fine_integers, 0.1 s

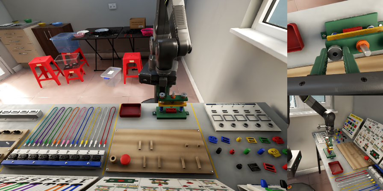R 438 115 908, 0 0 -100, -20 98 0, 28. Base. Camera 929 207 1318, -71 -28 -64, -33 94 -5
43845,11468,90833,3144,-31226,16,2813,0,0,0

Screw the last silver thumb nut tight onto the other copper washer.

43807,11477,90769,1232,-31351,18,7,10,1,2
